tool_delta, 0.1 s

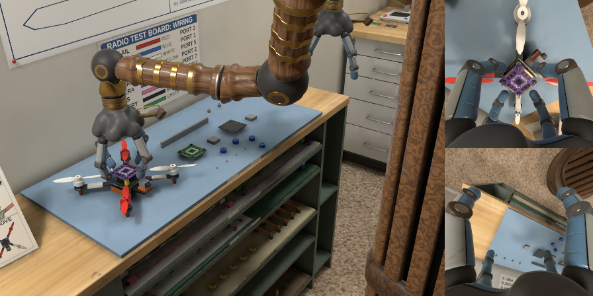R 324 537 1478, 0 100 0, -83 0 -55, 195, tips 0 -110 179, 109 0 179, 0 109 179, -109 0 179. L -279 659 1079, 0 100 0, 84 0 -55, 80, tips 0 50 179, 49 0 179, 0 -50 179, -50 0 179. Base. Camera 1598, -2 49 87, 100 3 0

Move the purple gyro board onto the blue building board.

R500500500 L500500504500500500501t500499500i500500500m500500500r501500500 B500500500
